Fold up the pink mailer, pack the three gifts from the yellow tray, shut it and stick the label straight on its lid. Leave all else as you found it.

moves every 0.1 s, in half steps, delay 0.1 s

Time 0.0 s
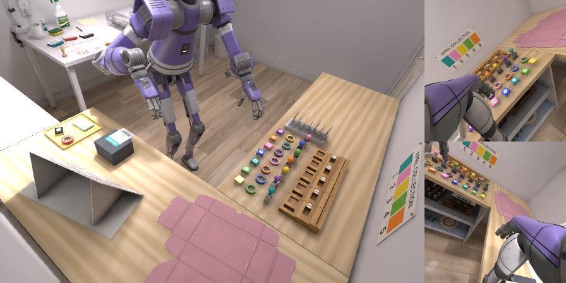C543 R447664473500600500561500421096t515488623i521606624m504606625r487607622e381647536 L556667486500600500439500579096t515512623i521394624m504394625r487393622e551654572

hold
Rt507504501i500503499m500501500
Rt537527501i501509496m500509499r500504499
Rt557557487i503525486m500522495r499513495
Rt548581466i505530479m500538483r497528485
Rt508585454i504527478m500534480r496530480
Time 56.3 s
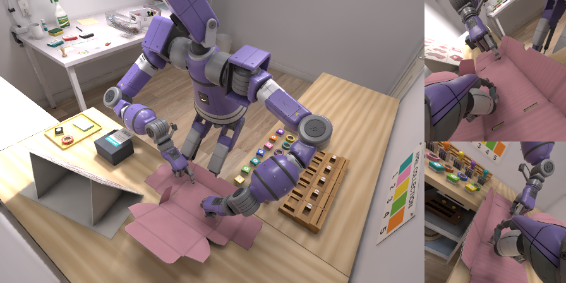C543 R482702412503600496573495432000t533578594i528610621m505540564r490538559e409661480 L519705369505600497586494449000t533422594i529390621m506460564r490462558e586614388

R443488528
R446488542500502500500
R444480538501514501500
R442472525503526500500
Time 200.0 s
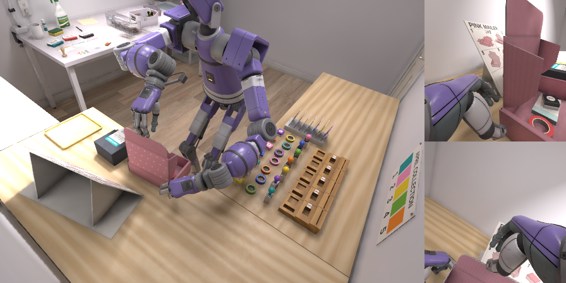C543 R463635399500596473455476414025t514527625i524567625m506567626r490540566e427613490 L477694390461583540586517549047t515484624i524422625m506422625r490460566e563657438

Re514484488
hold
hold
hold
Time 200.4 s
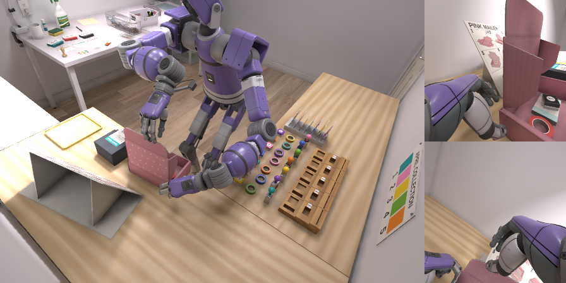C543 R465636398498596473456475414025t514527625i524567625m506567626r490540566e429611489 L477693390461583540586517549047t515484624i524422625m506422625r490460566e564658438

hold
R501518504489500506500e490508507 L502504510
R506538508479500513500e485522513 L502508521
R507546513475500515500e486532512 L503510525497498500500
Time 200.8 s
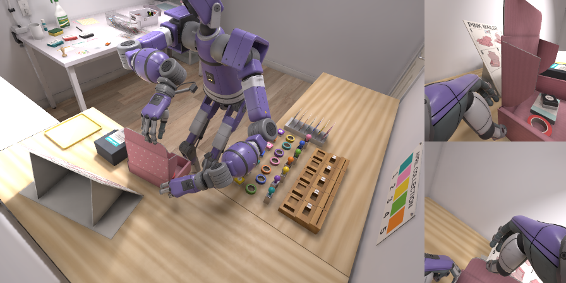C543 R466640399493593465457466416025t514527625i524567625m506567626r490540566e427613490 L477694392461583540586517549047t515484624i524422625m506422625r490460566e565658439

R509546511476498513500 L505510524
R506526506486498509500 L503504514
R501508501
hold
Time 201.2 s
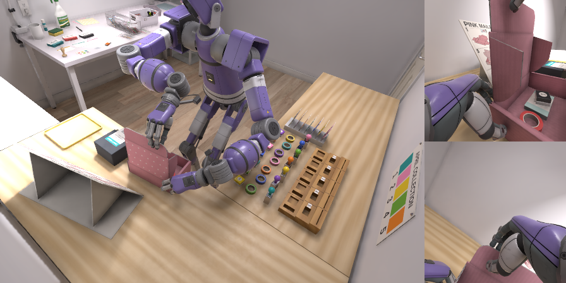C543 R467645400488588454461454421025t514527625i524567625m506567626r490540566e425618492 L478696396460583539585518549047t515484624i524422625m506422625r490460566e568659441

Rt501504500i500498500m500497500
Rt501506500i500495500m500494500
Rt500506500
Rt500505500i500495500m500494500
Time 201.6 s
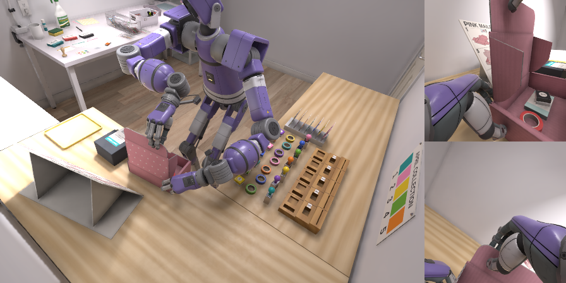C543 R467646400488588455460454421017t515531625i524564625m506563626r490540566e425618492 L478696396460583539585518549047t515484624i524422625m506422625r490460566e568659441

Rt500505500i500495500m500494500
Rt500505500i500495500m500494500
Rt500505500i500495500m500494500
Rt500505500i500495500m500494500
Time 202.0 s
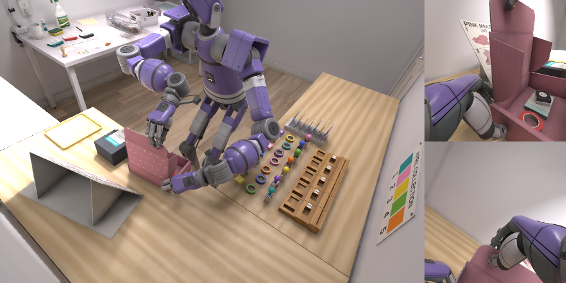C543 R467646400488588455460454421005t515537625i524558625m506556626r490540566e425618492 L478696396460583539585518549047t515484624i524422625m506422625r490460566e568659441

R501500501497500500500i500495500m500499499
R503502503490500504500t500503499i499498499m500497498
R504504507482500510500t502520492i498492496m499490494r500500499
R506506511475500515500t504535482i496484492m498483490r500500497
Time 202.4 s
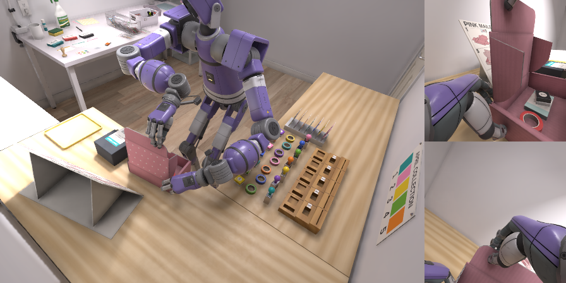C543 R467646400485584448462447424000t515539625i524555625m506554626r490540566e425620493 L478696396460583539585518549047t515484624i524422625m506422625r490460566e568659441

R507506513471500516500t507544473i495478489m498477486e497518506
R506506514468500516500t506542474r500500497e501518504
R506506514466500518500r500500497e504522504
R507510515466500518500e507526501
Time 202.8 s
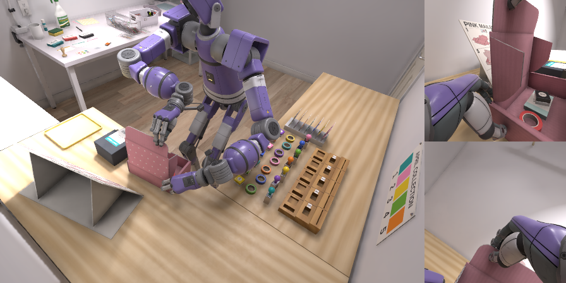C543 R468646403475568431470427439000t515542624i523556625m506553626r490540562e425624494 L478695395460583539585518549048t515484624i524421625m506422625r490460566e568659441

R510512515466500518500t506540475i495477489m498477485r500500497e510528501
R509512517468500519500e514528500 Li500502500
R510516518468500519500i495477488r500501497e516528498 Li500502501
R512522520466500518500
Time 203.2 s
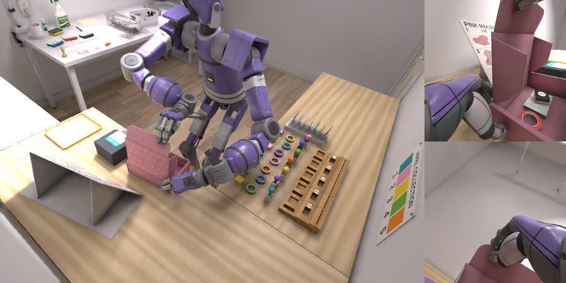C543 R470648406468546417481411458000t515542624i524556625m506554626r490540558e427630494 L478696395460583539585518549048t515484624i524421625m506422625r490460566e568659441

R512526520471500516500e520544505 Li500503500
R510530518482500510500r500501499e516548512 Li500503500
R509536514
R506542508
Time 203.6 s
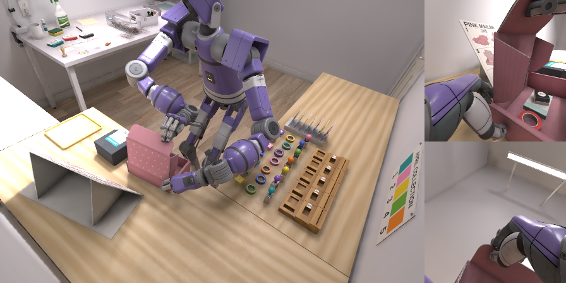C543 R472652411465530411488405473000t515543623i524555625m506554626r490542557e430639496 L478695396460583539585518549048t515484624i523421626m506422625r490460566e568659441

R503542503r500501499e510534513
R500542497i495480490e509540517 Li501503499
R499538496506500500500t505532483i497486493m498483490e509530514
R503524503514502494500t501513495i499496498m499493497e502512507 Li501503499
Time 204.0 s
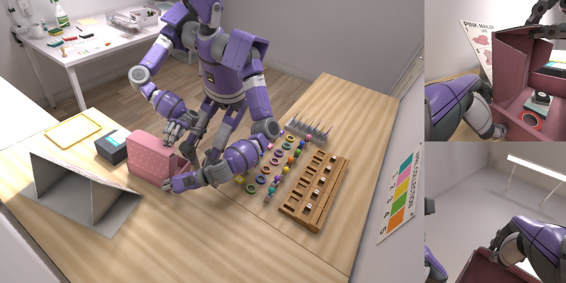C543 R473658411465529411488404474000t515541624i524552624m506554625r490543556e431644498 L478696396460583539585518549048t515484624i524421625m506422625r490460566e568659441

R509512508525502488500t500501499i499501500m500499500r500499501 Li500504500
R509500508535502484500t500500499i499502500m500499500
R506488503538502484500t500500499i499502500m500499499
R504482501538502484500t500500499i500502500m500500499
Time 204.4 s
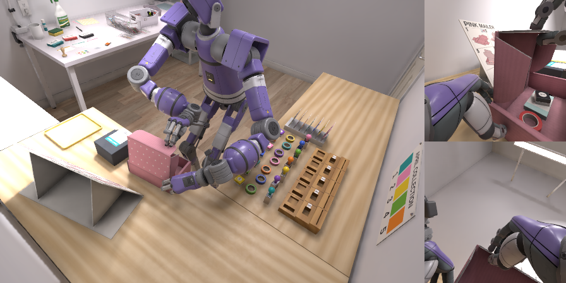C543 R474658414467549419479413456004t515537624i523556624m507557626r490542557e430644499 L478696396460583539585518549047t515484624i524423625m506422625r490460566e568659441

R501478501538502484500t500495499i500505500m499503499r500500501e493476490
R500472500535502484500t500489500i500513501m499509500r500499505e494470486
R500464497535502484500t500485500i501521500m499516499r500499505e500470483
R501452490534504485500t500484501i500522500m499520499r500499506e508466477
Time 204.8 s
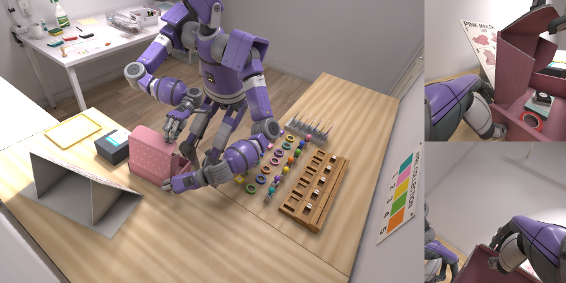C543 R475654414472570434469429437020t515530624i524566625m506565626r490541560e428640497 L478696396460583539585518549046t515484624i524424625m506422625r490460566e568659441

R501440479535504487500i500509500m500514498r500499505e512442467 Li500499500
R492436465532502487500t500495500i500499500m501503500e505416466 Li500498500
R479442455529500487500i500495500m501497501e497406475
R469464445529500484500e498414482
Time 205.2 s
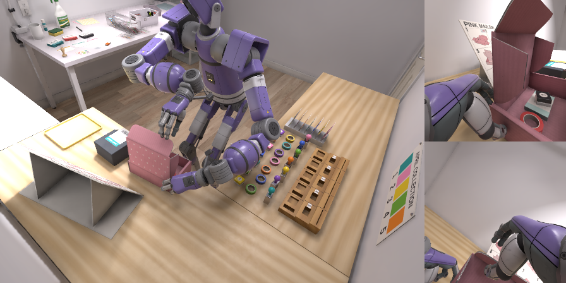C543 R474642409479586454461450423046t514518624i524578625m506579624r490540565e430628491 L478696396460583539585518549047t515484624i524423625m506422625r490460566e568659441

R469490443527500484500e504434487 Li500499500
R481502465515500490500m500499500e503462494
Re500488500
R499502499
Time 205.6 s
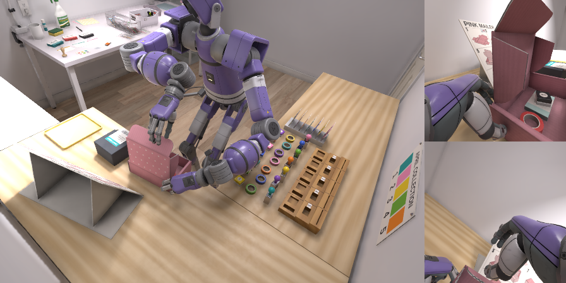C543 R469639401487594469458466416044t515518624i524576625m506577625r490540566e430613488 L478696395460583539585518549047t515484624i524422625m506422625r490460566e568659441

hold
hold
hold
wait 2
L499500501
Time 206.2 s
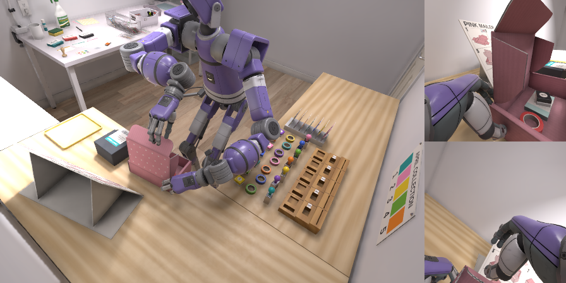C543 R469640400487594468458466416044t515518624i524576625m506577625r490540566e431613488 L478696396460583539585518549047t515484624i524422625m506422625r490460566e568659441

hold
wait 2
R500516497503498500500e496494501
R500532500504498499500e496492501 Lt501500500
R513536527504500499500e492504506
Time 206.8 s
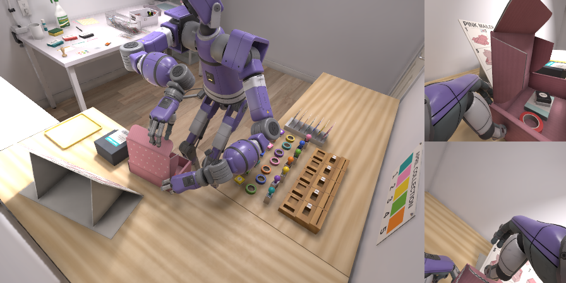C543 R469642400487594469458467415044t515518624i524576625m506577625r490540566e430613488 L478696396460583539585518549047t514484624i524422625m506422625r490460566e568659441

R531536555503500497500e489514509
R534542563 L500500500
R532544562t501498501
R528548555
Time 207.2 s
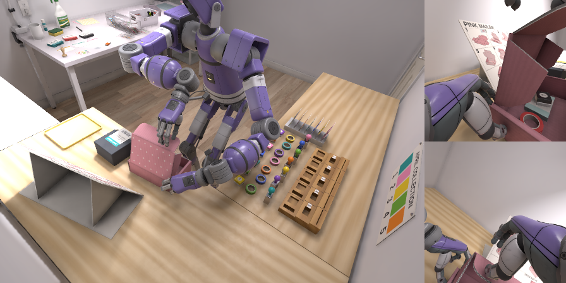C543 R475651411489595471458469415042t515520624i524576625m506577625r490540566e428615490 L478695396460583539585518549047t515485624i524422625m506422625r490460566e568659441

R526554548
R523558542
R520562536503500500500t501497500 Lt500499501
R509558517504500499500e506548508
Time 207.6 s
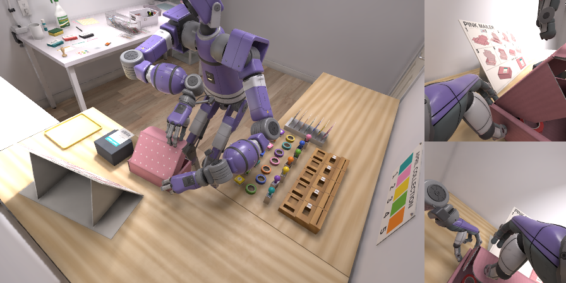C543 R480662422489595471458469415043t515518625i524576625m506577625r490540566e428623491 L478695396460583539585518549047t515485624i524422625m506422625r490460566e568659441

R499550496506500497500t500497500e506542508
R491536486504500499500e504530507
R491522483t500501500e504522507
R490518482e504522507 Lt500500499
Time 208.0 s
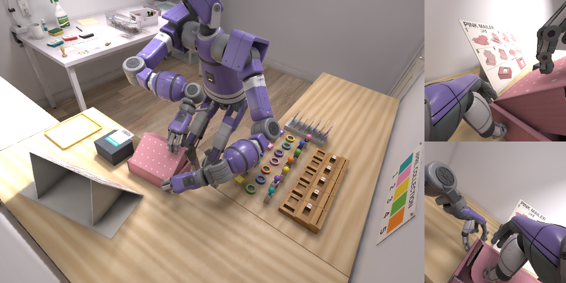C543 R480672421490596474458473414049t515513625i524576625m506577625r490540566e430633493 L478695395460583539585518549047t515484625i524421625m506422625r490460566e568659441

R490512482t500504500e503518506
R493508490t501506500e501512504 Li500503500
Rt501507500
Rt501508500
